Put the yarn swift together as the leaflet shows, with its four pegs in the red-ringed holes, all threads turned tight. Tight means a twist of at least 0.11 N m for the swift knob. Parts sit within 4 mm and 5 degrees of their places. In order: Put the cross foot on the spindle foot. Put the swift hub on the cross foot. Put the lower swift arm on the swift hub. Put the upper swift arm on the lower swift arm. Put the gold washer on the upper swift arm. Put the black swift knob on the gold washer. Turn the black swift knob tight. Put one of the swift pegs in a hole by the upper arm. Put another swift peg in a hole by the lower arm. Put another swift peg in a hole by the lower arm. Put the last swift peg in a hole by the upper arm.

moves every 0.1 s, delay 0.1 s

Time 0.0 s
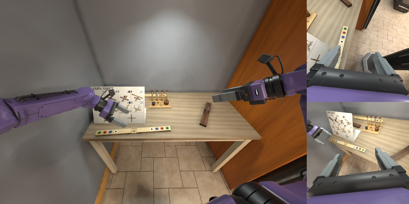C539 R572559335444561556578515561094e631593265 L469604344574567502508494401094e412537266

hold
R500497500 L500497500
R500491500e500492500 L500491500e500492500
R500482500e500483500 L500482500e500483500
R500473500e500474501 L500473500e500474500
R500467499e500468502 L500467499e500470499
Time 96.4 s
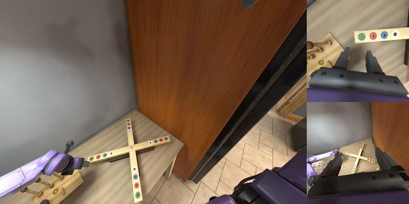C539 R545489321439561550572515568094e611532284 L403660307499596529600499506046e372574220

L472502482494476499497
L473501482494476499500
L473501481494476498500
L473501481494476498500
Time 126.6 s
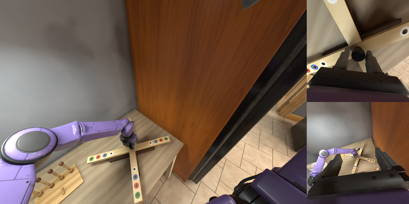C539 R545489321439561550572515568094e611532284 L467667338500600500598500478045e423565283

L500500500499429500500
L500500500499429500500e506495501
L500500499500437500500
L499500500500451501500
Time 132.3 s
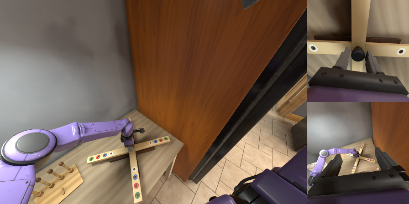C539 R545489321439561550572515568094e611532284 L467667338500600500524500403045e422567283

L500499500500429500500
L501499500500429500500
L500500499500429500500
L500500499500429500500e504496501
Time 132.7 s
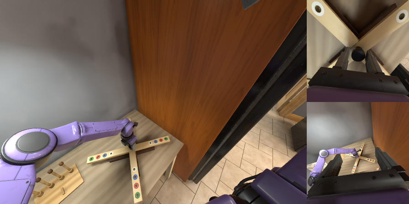C539 R545489321439561550572515568094e610532284 L467667338500600500587500450045e423566283

L500500500500429500500
L500499500499429500500
L500500500499429500500
L500500500499432500500
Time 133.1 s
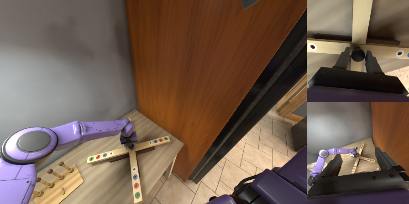C539 R545489321439561550572515568094e611532284 L467667338500600500593500538045e424565283

L500501500500444501500
L500501500500459501500
L500501500500477500500
L500500500
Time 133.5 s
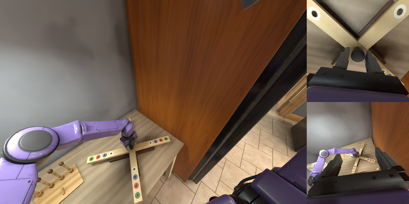C539 R545489321439561550572515568094e611532284 L467667338500600500562500578045e425564283

L500500500500497500500
L500500499500499500460
L500500499500500500460
L500499499500500500465
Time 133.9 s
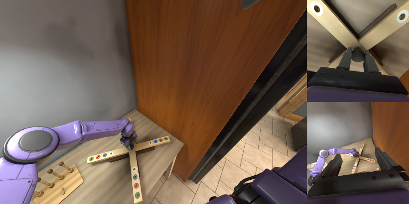C539 R545489321439561550572515568094e611532284 L467667338500600500558500582034e425564283

hold
L500499499500504500500
L500499499500521500500e502499501
L500499499500542500500
L500499499500557500500
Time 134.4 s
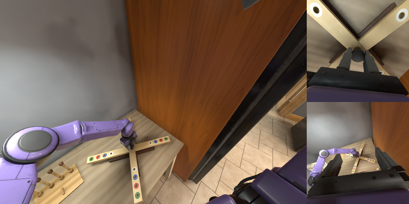C539 R545489321439561550572515568094e611532283 L467667337500600500562500578034e424564283

L500499499500564500500
L500499499500566500500
L499499499500567500500
L499499499500567500500
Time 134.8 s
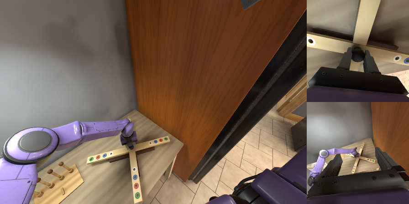C539 R545489321439561550572515568094e611533283 L467668337500600500597500522034e424565283

L499499499500567500500e499501500
L499499500500567499500
L499499500500567499500
L499499500500567499500
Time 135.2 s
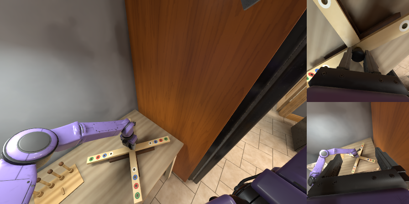C539 R545489321439561550572515568094e611533284 L467668337500600500586500449034e423566283

L499499500500567500500
L499499500500566500500
L499499500500566499500
L499499500500566499500e499500500
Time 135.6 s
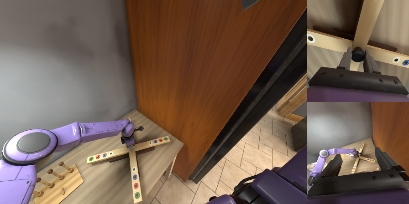C539 R545489321439561550572515568094e611533284 L467668337499600500527500404034e422567283

L499499500500567499500
L499499500500567500500
L499499500500567500500
L499499501500567500500
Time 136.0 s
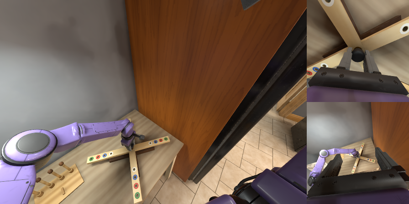C539 R545489321439561550572515568094e611533284 L467668337500600500454500411034e422567283

L499499501500567500500
L499499501500567500500
L500499501500563500500
L500499501500545500500
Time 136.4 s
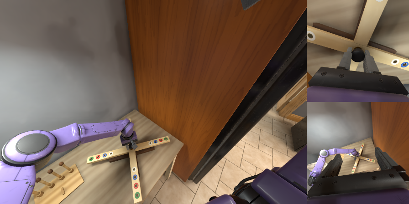C539 R545489321439561550572515568094e611533284 L467668337500600500405500467034e421568283

L500499501500525500500
hold
hold
hold
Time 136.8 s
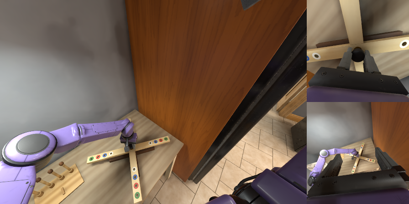C539 R545489321439561550572515568094e611533284 L467668337500600500400500507034e421569283

hold
L500499500501500500511
hold
hold
hold
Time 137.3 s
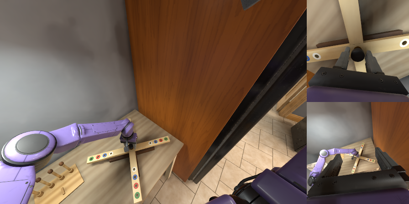C539 R545489321439561550572515568094e611533284 L466668338500600500400500507045e421569282

L500500500500488500500
L500500500500466500500e503498501
L500500500499446500500
L500500500500434500500
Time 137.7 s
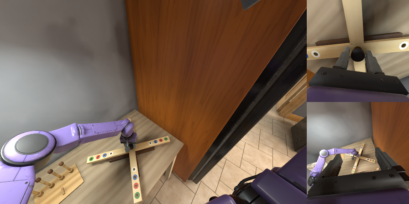C539 R545489321439561550572515568094e611533284 L467668338500600500400500495045e421568282

L500499500500430500500
L500499500500429500500
L500499500500429500500e501498500
L500500500500429500500
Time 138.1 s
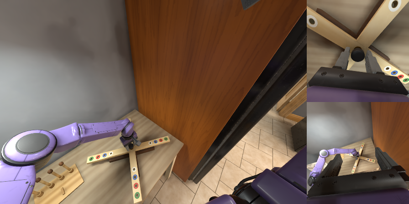C539 R545489321439561550572515568094e611533284 L467667337500600500431500428045e421568282

L500500500500429500500
L500500500500429500500e503495500
L500500500500429500500
L500500500500430500500
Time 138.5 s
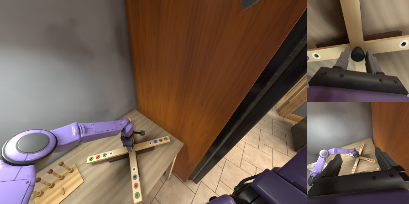C539 R545489321439561550572515568094e611533284 L467667338500600500505500400045e422567283

L500500499500430500500
L500500500500429500500
L500500500500429501500
L500500500500429501500
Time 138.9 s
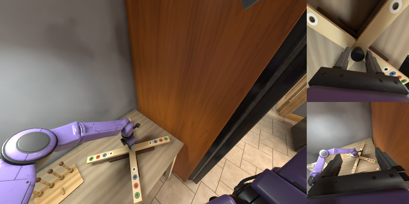C539 R545489321439561550572515568094e611532284 L467667338500600500575500434045e423566283

L500500500500429500500
L500500500500429500500e504494500
L500500500500429500500
L500499500500429500500
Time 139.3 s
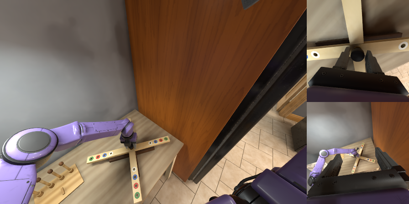C539 R545489321439561550572515568094e610532284 L467667338500600500600500508045e423566283

L500500500500437500500
L500500499499451500500
L500501499499469500500
L500500500500484500500
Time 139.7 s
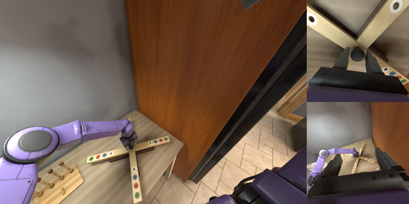C539 R545489321439561550572515568094e611533284 L467668338500600500569500572045e425564283

hold
L500500500
L500500500500500500460
L500500500500500500460
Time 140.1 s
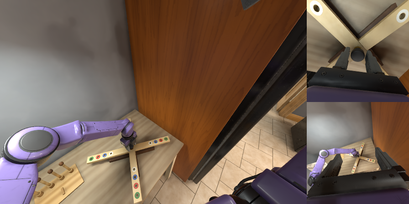C539 R545489321439561550572515568094e611533284 L467668338500600500558500582045e425564283

L500500500500500500465
hold
L500500500500511500500
L500500500500531500500
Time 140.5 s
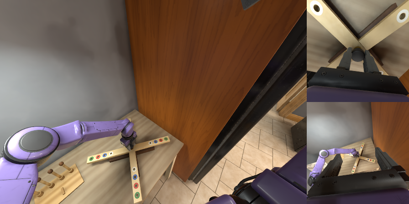C539 R545489321439561550572515568094e611533284 L467668338500600500558500581034e425564283

L500500500500551500500
L500500500500562500500
L500500500500566500500
L500500500500566500500
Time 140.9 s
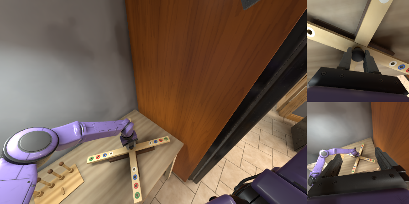C539 R545489321439561550572515568094e611533284 L467668338500600500592500540034e424565283

L500500500500566500500e500501500
L500500500500566500500
L500500500500567500500
L500500500500567500500
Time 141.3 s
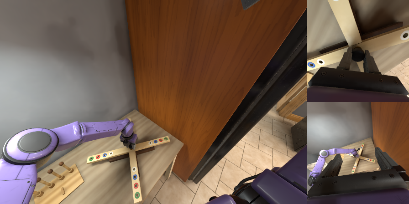C539 R545489321439561550572515568094e611533284 L467668338500600500594500467034e423566283

L500500500500567500500
L500500500500567499500
L500500500500567499500
L500499500500567499500
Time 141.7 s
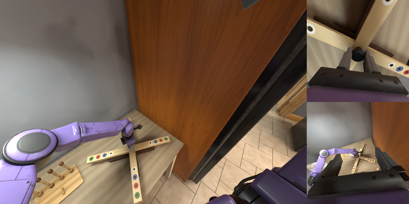C539 R545489321439561550572515568094e611533284 L466668338500600500545500411034e423567283

L501499500500567499500e499499499
L501499500500566499500
L501499500500566500500
L500499500500567500500
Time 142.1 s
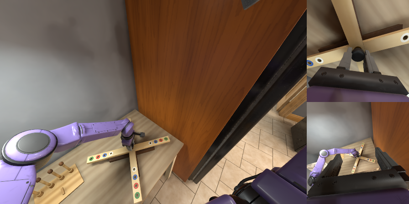C539 R545489321439561550572515568094e611532284 L467668338500600500472500404034e422567283

L500499499500567500500
L500499499500567499500
L500499499500567499500
L500499499500567499500
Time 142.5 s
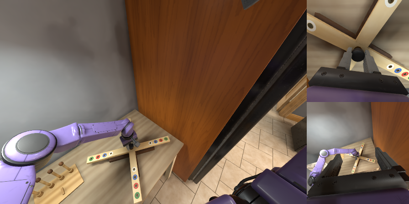C539 R545489321439561550572515568094e610532283 L466668337500600500413500450034e421568282

L500499499500555499500e501500501
L500499499500535499500
hold
hold
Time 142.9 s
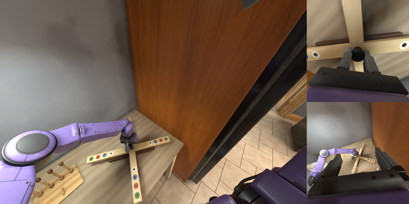C539 R545489321439561550572515568094e611532284 L466668338500600500400500505034e421568282

hold
hold
L500499499500500499511
hold
hold
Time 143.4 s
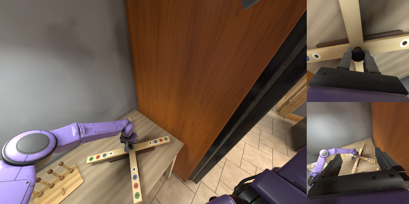C539 R545489321439561550572515568094e611533284 L467668337500600500400500507044e422568282

L500500500500500500500
L500500500500496500500
L500500501500478500500
L500500500500456500500
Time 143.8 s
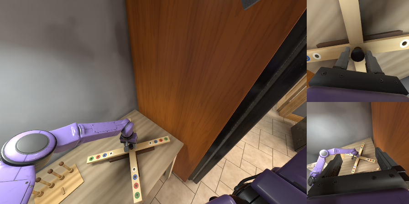C539 R545489321439561550572515568094e611533284 L467668337500600500400500506045e421568282

L500500500500439500500
L500500500500432500500
L500500500500430500500
L500500500500429500500e503497501
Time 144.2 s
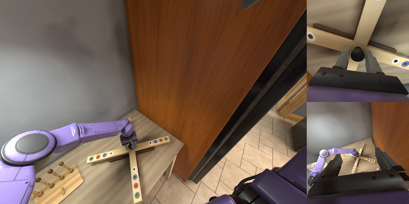C539 R545489321439561550572515568094e611533284 L467668338500600500413500452045e421568282

L500500500500429500500
L500500500500429500500
L500499499499429500500
L500500500499429500500
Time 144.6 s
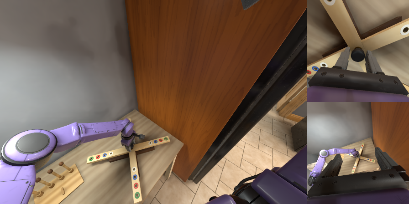C539 R545489321439561550572515568094e611533284 L467668338500600500474500403045e422567283

L500500500499429500500
L500500500500429501500
L500500499500429501500e504496501
L500499500500429501500
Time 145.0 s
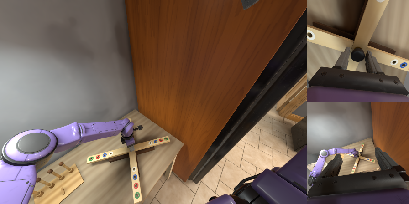C539 R545489321439561550572515568094e611532284 L467668338500600500552500415045e422567283

L500500500500429500500
L500500500500429500500
L500500500500429500500e503496500
L500500500500429500500
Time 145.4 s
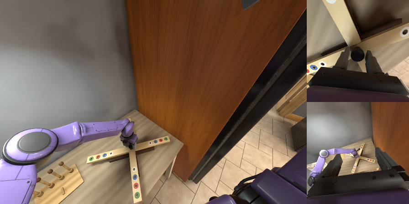C539 R545489321439561550572515568094e610533284 L467668338500600500598500478045e423566283

L500500500500429500500
L500499500500432500500
L500500499500444500500
L499501499499459500500
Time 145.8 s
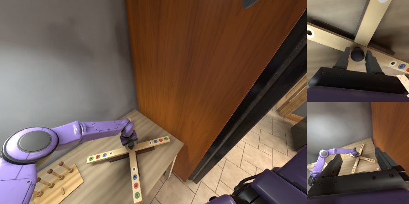C539 R545489321439561550572515568094e610532284 L467667338500600500583500555045e424565283

L499501500499477500500
hold
L500500500
L500500499500499500460
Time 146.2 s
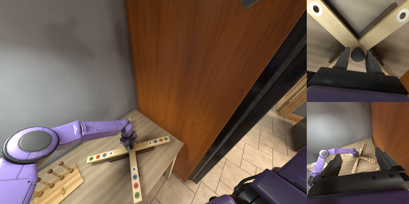C539 R545489321439561550572515568094e610532284 L467668338500600500558500581045e424565283

L500500499500500500460
L500500500500500500460
L500500500500500500490
L500500500500504500490
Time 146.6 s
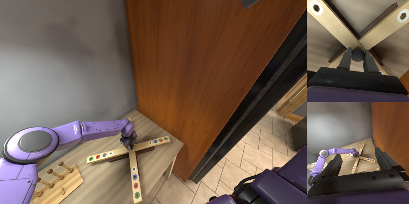C539 R545489321439561550572515568094e610532284 L467668337500600500558500582034e424565283

L500500500501521500490
L500500500501541500500e500499500
L500500500501557500500
L500500500501564500500
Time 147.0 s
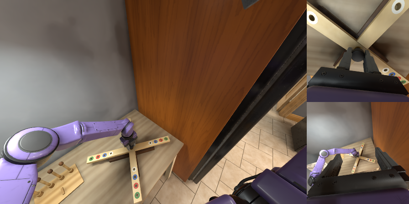C539 R545489321439561550572515568094e610532284 L467668337500600500577500563034e424565283

L500500500500566500500
L500500500500567499500
L500499500500567499500
L500499500500567499500
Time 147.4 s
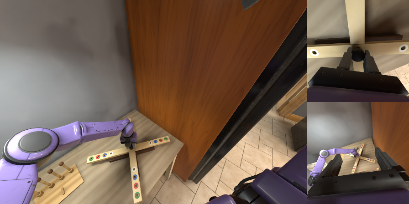C539 R545489321439561550572515568094e611533284 L467668337500600500600500494034e424566283

L500499500500567499500e500499500
L500499500500567499500
L500499500500567499500
L501499500500566499500
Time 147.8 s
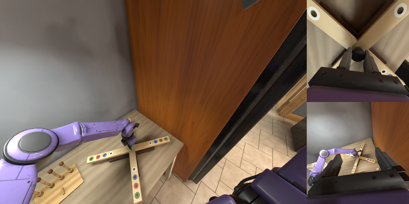C539 R545489321439561550572515568094e611533284 L466668338499600500568500427034e423566283

L501499500500566499500
L501499500500567499500
L501499500500567499500
L501499500500567500500
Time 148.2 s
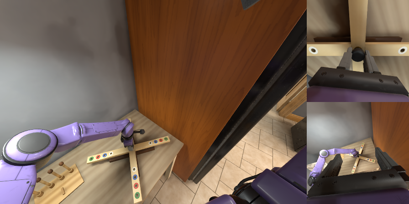C539 R545489321439561550572515568094e611533284 L467668338500600500499500400034e422567283

L501499500500566500500
L500499499500566500500
L500499499500567500500
L501499500500567500500
